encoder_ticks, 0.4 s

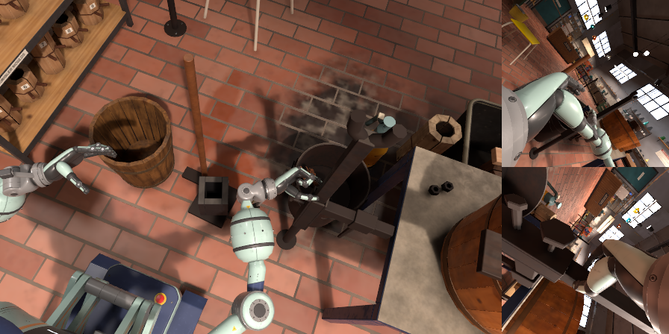R joints 72 37 -68 71 -17 -85 -6, 719 -478 721, -2 -100 2, 100 -2 -2, 18, tips 24 25 124, 18 71 125, 6 45 63, -10 43 55. L joints 36 41 -15 128 72 -40 90, 494 88 848, -1 -100 8, -100 1 -3, 96, tips 15 12 123, 21 -106 124, 4 -106 125, -13 -107 122. Torso joints 13. Camera 291 -354 1719, 39 8 -92, 36 -93 7
2870,2473,1269,2859,1856,1086,1979,18,24,25,124,18,71,125,6,45,63,-10,43,55,2453,2515,1873,3506,2872,1593,3072,96,15,12,123,21,-106,124,4,-106,125,-13,-107,122,13

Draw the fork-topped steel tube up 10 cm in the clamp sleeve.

2861,2472,1269,2855,1845,1089,1991,18,24,24,124,18,72,125,6,45,63,-10,42,56,2452,2515,1873,3506,2872,1593,3072,96,15,12,123,21,-106,124,4,-106,125,-13,-107,122,13
